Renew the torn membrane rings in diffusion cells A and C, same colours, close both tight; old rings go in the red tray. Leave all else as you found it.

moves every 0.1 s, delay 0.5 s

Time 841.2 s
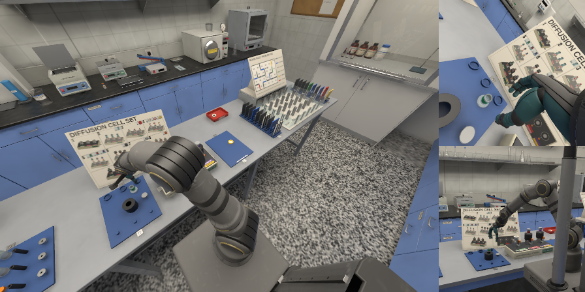C548 R394656330500600499426501568051t513508604i518571606m504571605e475564285

hold
hold
hold
hold
hold
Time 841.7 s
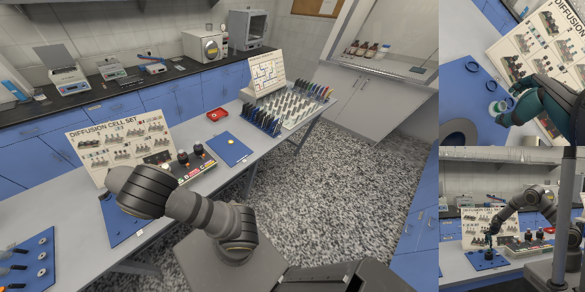C548 R392662329500600500437500578051t513508604i518571606m504571605e466570278

R502500502
hold
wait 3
R501504500t500505500i500496500m500495500
R500508500
R500512500t500505500i500496500m500495500
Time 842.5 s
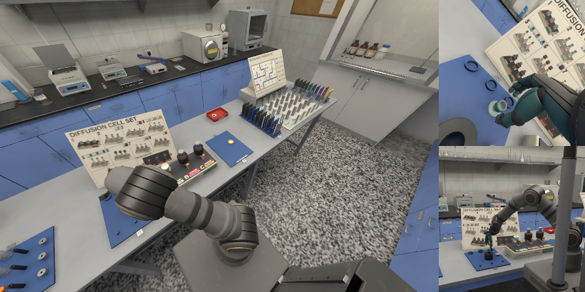C548 R392663329500600500437500578051t513508604i518571606m504571605e466570278

R500513500t500504500i500495500m500495500
R501511501t500504500i500495500m500495500
R501509501t500504500i500495500m500495500
R501506501t500504500i500494500m500495500
Rt500504500i500494500m500495500
R500502500t500504500i500494500m500495500
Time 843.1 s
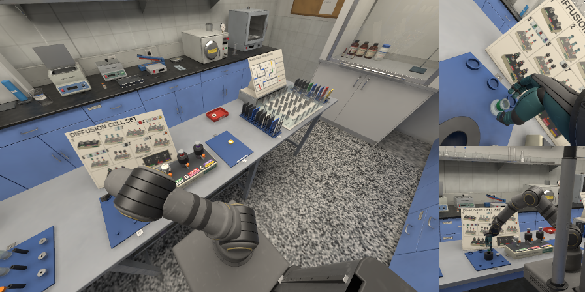C548 R392666329500600500437500578040t513513604i518566606m504565605e465572277

Rt500504500i500494500m500495500
Rt500504500i500494500m500495500
Rt500504500i500494500m500495500
Rt500505500i500493500m500495500
Rt500505500i500493500m500495500
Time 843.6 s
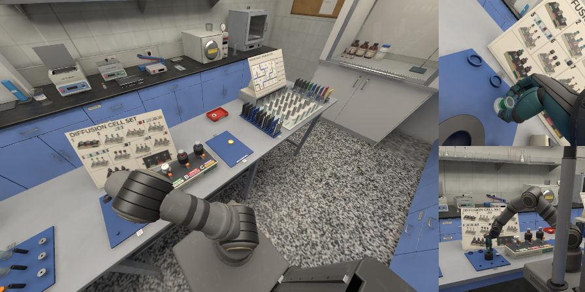C548 R392669329500600500437500578025t513519605i518557606m504557605e463573277

Rt499500500i499499499m500494500
Rt500505499i499495498m500499499
Rt501511497i499493497m500498498
Rt501515496i500491497
R501495501500497499500t501512497i500493498
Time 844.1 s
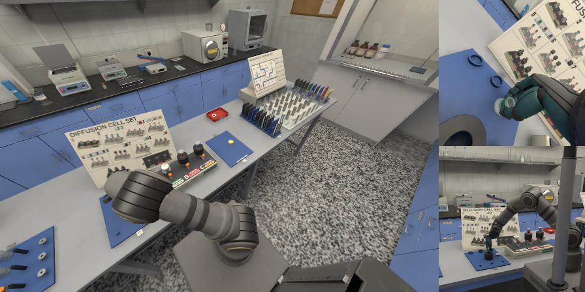C548 R392669329500600500437500578016t513522605i518551606m504551606e463574277

R501488501500491499500
R503475502500485500500i499492497
R506461503500482500500
R514449507500481501500t501511497m500497498
R525444511500480500500t501513496i499491497m500496498
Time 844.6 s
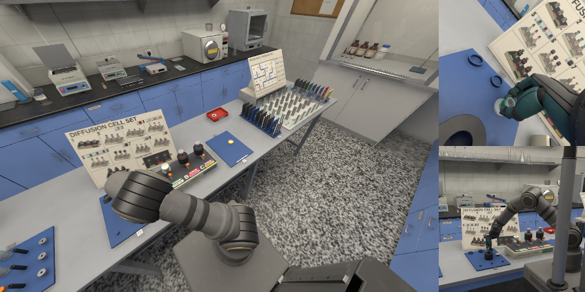C548 R392669329500600500437500577014t513523605i518550606m503550605e463573277

R537446516500480500500t501514496
R548452521500480500500i499490497
R556462524500480500500
R561471526500480500500i499490496
R561481526499480500500
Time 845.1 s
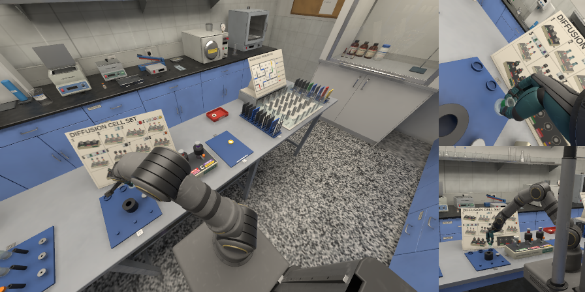C548 R397652331500600500419500558014t513523604i518550606m503550605e477563287

R559489526499480500500
R550497522499480500500
R538503516499480500500e522503514
R524505510499483501500
hold
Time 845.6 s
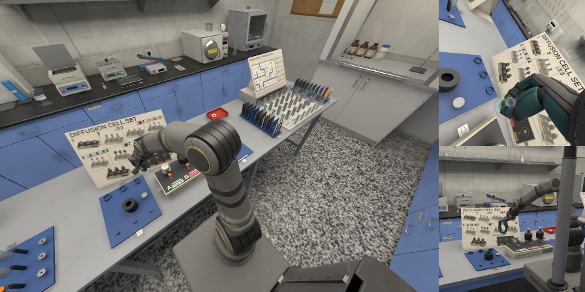C548 R420638341500600501406500533014t512523604i518549606m503550605e500555294

R505502503
hold
hold
hold
R501503499500500499500
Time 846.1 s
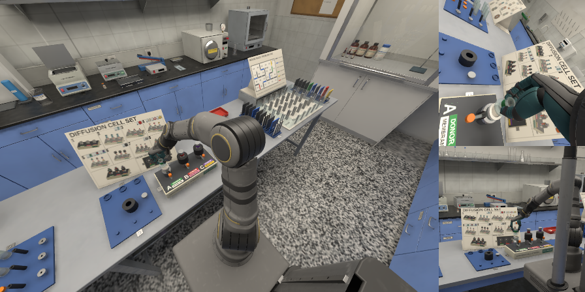C548 R432639347499600500401499511014t512523604i518549605m503550605e509556298

R501505499
R501507499
R501507500
R501506500
R500505500
Rt502514496
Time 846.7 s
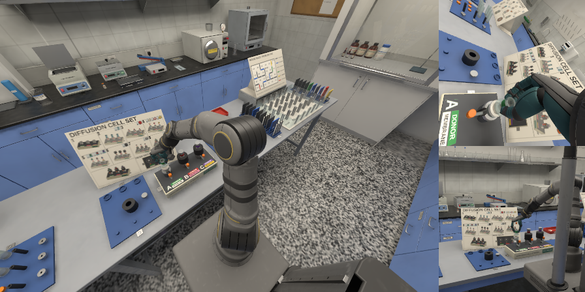C548 R433640347500600500401500510014t512523604i518549605m503550605e509556299

hold
hold
hold
hold
hold
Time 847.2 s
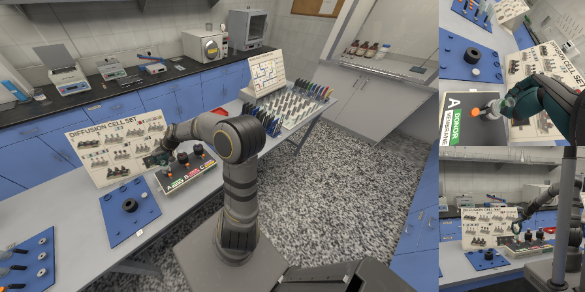C548 R433642346500600500401500510014t512523604i518549605m503550605e509557300

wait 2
Rt501507498i499495498m500498499
R500500500500501500500t499500500i500499500m500499500
R500500500500502500500t500499500i500501500m500501500
Rt500499500i500502500m500502500
R500500501500502500500t500499500i500502500m500503500
R500499501500503500500t500498500i500503500m500503500
R500493501500507500500t501492500i500511500m500510500
R499486500500511500500t501487500i500516500m500514500
R495478495500514500500t500484500i500519500m500518501
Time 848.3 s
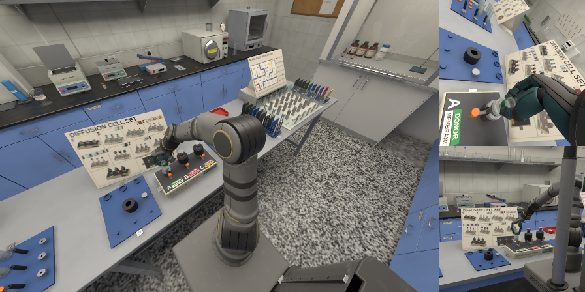C548 R433642346500600500401500512017t512521605i518551606m503551605e509556300

R489475488500515500500t500482500i499519500m500519501
R477482475500516500500t500486500i499515500m500516500
R465493463500517500500t500493499
R457505455500517500500i500504499
R454512451500516501500
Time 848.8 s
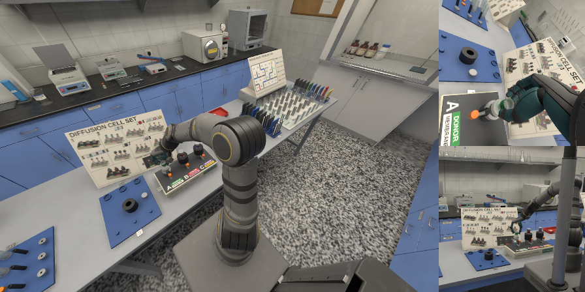C548 R432639346500600500403500523043t513510605i518566606m503566605e508555295

R454517451500516501500
R455521452500516501500t500499500
R456527454500516501500
R459533457501516501500
R465540464501516501500
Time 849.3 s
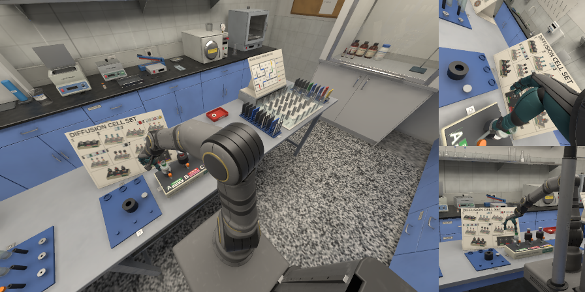C548 R421636334502600500410501543070t513498604i518581606m503581605e503553287

R473544472501517501500
R483540483501517501500
R492532491501516501500
R497520497501512501500
hold
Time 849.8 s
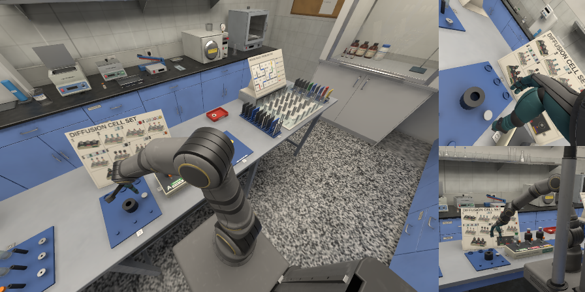C548 R404647314502600499421502562072t513497604i518581605m503581605e488557286

hold
hold
hold
R502504500t500504500i500496500m500498500
R502509500499500500500t500507500i500494500m500495500
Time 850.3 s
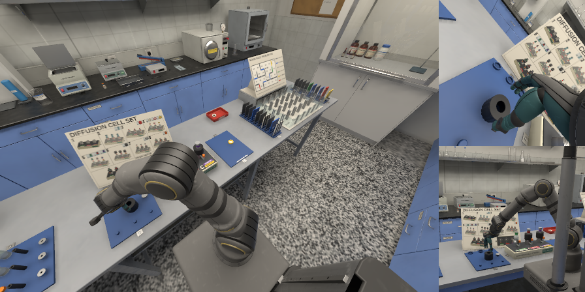C547 R398661308501600501437500577072t513497604i518581605m503581605e476563284

R502512500t500507500i500494500
R501513501t500507500i500494500m500495500
R500511501t500507500i500494500m500495500
R500509501t500506500i500494500m500495500
R500506501t500506500i500494500m500495500
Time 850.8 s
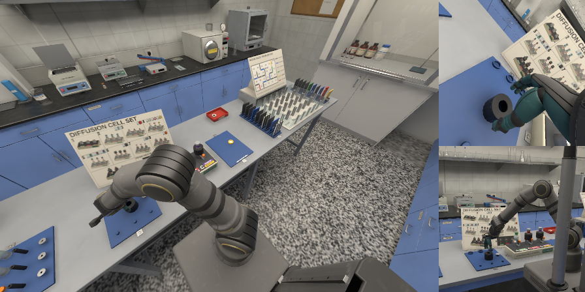C547 R398663308501600500437500578064t513501604i518577605m503579605e475563284

R501503501t500501500i500498500m500495500
R501502501i500500501m500495500
Rm500498500
Rt500509500i500494500
Rt501518499i500489499m500496500
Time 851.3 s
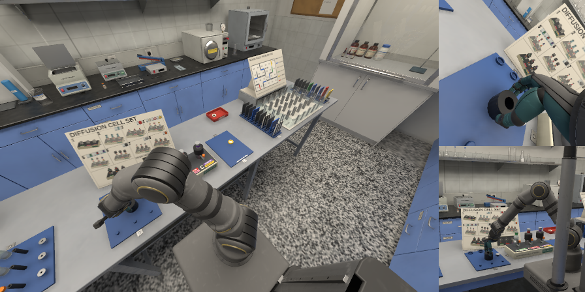C547 R398667308501600500437500578050t513508604i518570605m503571605e473565284

Rt501523497i500485498m501494499
Rm501493499
Ri499485498
Rm500493499
hold
hold
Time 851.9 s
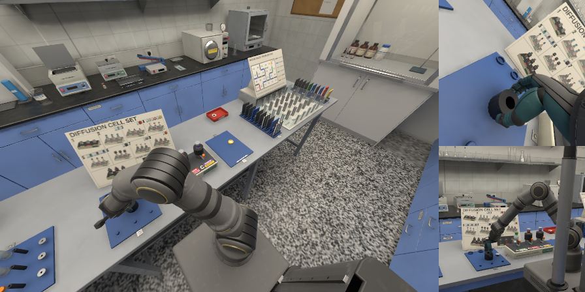C547 R398667308501600500437500578047t513510604i518569606m503570605e473565283

R500492501500494501500
R501483501500488501500
R503468503500483500500
R506455505500482500500
R511445512500481500500
R517440519500481500500t502522496
R524442527500481500500
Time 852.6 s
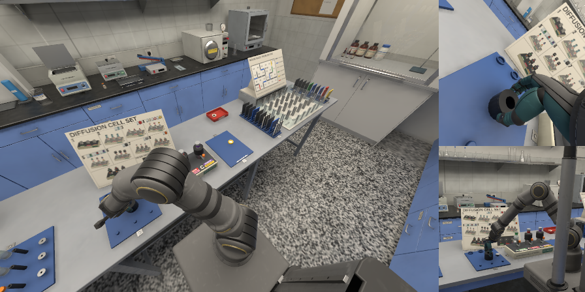C548 R398665308500600500433500574047t512510604i518569606m503569605e475564284

R531447534500481500500
R537455540500481500500
R541463545499481500500
R544472548499481500500
R545478549499480501500
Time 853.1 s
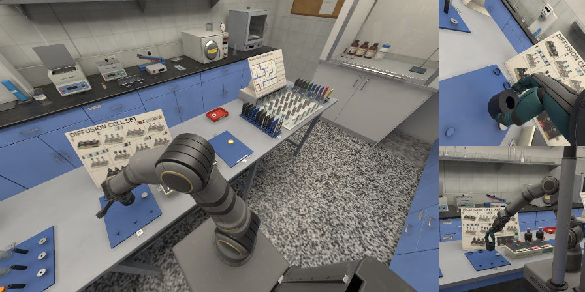C548 R403644313500600500416500554046t512510604i518569606m503570605e491556286

R546485551500480501500
R545493550500480501500e514503522
R537510540500480500500e514507534
R526525528500481500500
R514531515500481500500
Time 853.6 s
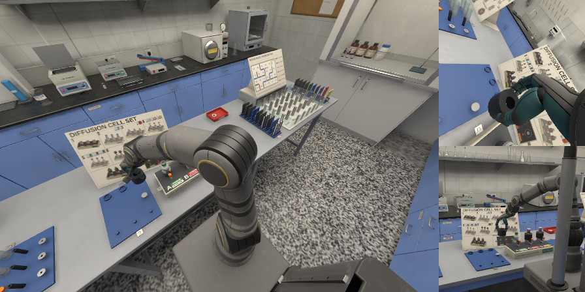C548 R419630331501600500405501530046t512510604i518569606m503570605e505552285

R506528507500479500500
R502518503500464500500
R501509501500448500500
R501503502500436500500
R502501502500431500500
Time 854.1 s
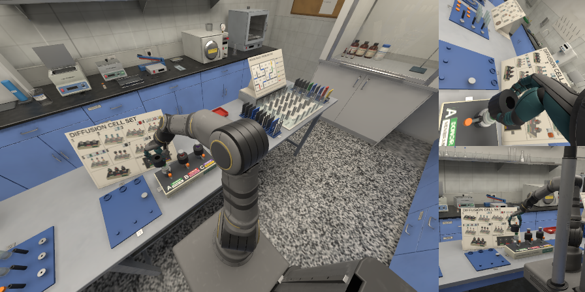C548 R432633346500600500400500505046t512510604i518569606m503570605e509556298

R502501502500429500500
R501501502500429499500
R500501502500429499500
R500500501500433499500
R500500501499452499500
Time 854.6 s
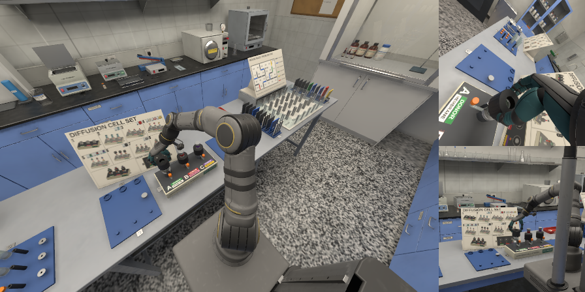C548 R433639347500600500417500445046t512510604i518569606m503570605e508568317

R500499500499473499500
R500499500500490499500
hold
hold
hold
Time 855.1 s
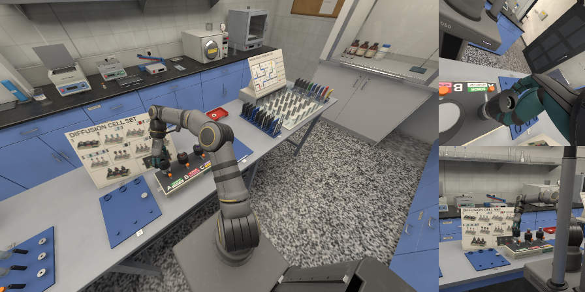C548 R434639347499600500507500400046t512510604i518569606m503570605e492584327

hold
R501500499
R501502499
R501505499
R501508500
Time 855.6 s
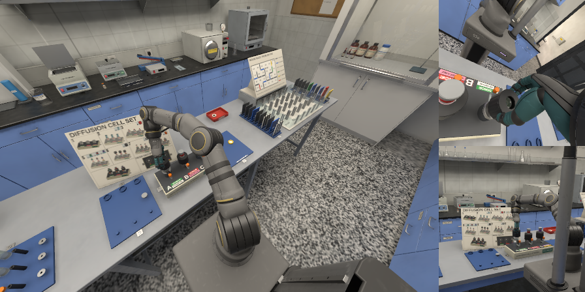C548 R434639347500600500516500401046t512510604i518569606m503570605e489586327

R501512500
R500514500
R500514500
R500512500
R501508500
R501505500
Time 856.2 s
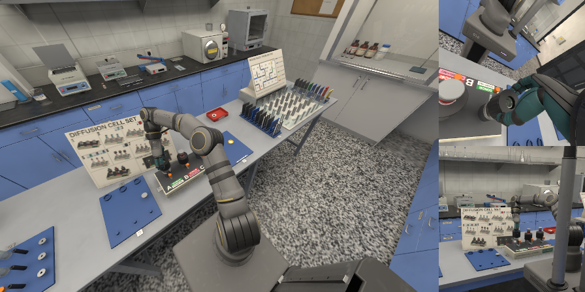C548 R434641347500600500515500401046t512510604i518569606m503570605e489586327

hold
hold
R501501500500507500500
R501501500500517500500
R501501499500529500500t503521496
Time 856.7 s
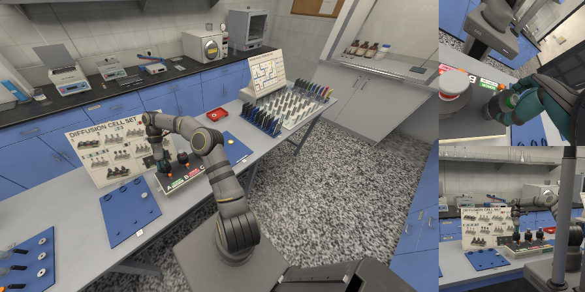C548 R434646347500600500515500401046t512510604i518569606m503570605e490587328

R501501499500540500500
R501501498500552501500
R501500498500561501500
R500500498499567500500
R499500498499570500500t502521497i500487499
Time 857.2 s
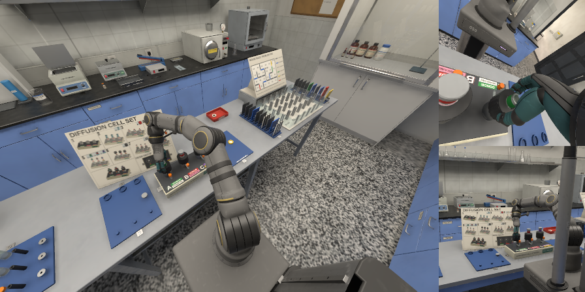C548 R434646347500600500500500400047t512510604i518569606m503569605e493585328

R499500498499570500500
R499501498500570500500
R498501499500570500500
R498501499500569500500
R499501500500559501500
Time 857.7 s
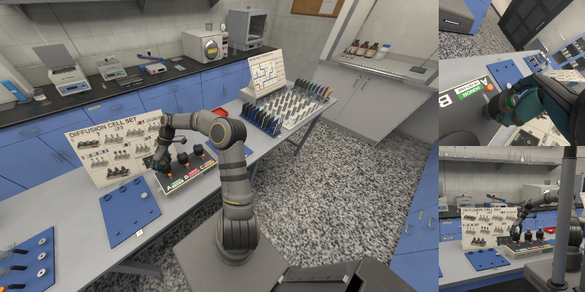C548 R433646346500600500420500440047t513509604i518568606m503568605e507571321

R499501500500548501500
R499501500500540501500
R499501500500536500500t505522497i499488498m500495499
R499501500500534500500
R498501500500532500500
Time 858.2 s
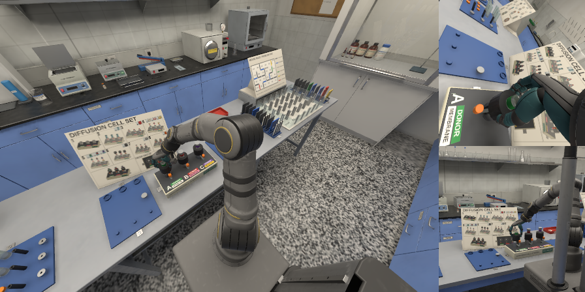C548 R433647346501600500404501528047t511509604i518568606m503569605e508557300

R498501500500531501500
R498500501501530501500
R498500501501535500500
R498500502501545500500
R498500503501556500500
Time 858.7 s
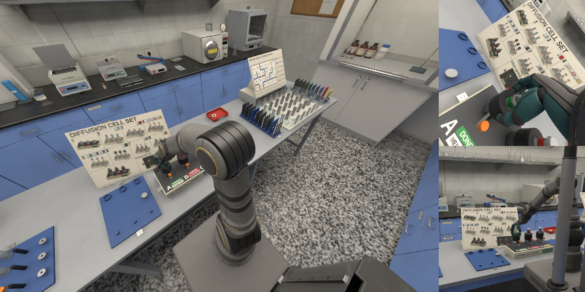C548 R432647346501600499429501571046t512510604i518569606m502569605e500554288

R498500504502564500500
R498500504502568499500
R499500504501570499500
R500500504501570500500
R500500503501570500500
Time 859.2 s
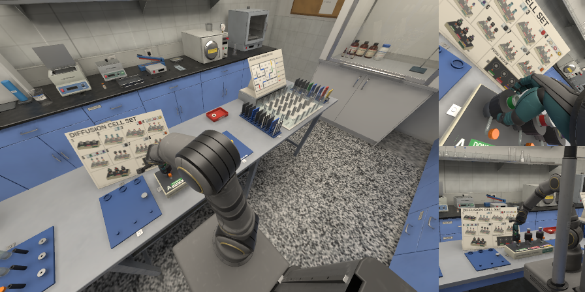C548 R432647347500600498473502596046t512510604i518569605m502570605e492555283

R501500503501570500500
R501501502500570499500
R502501502500567499500
R501500501500559500500
R501500500500547500500t506521496i499487498m501493499
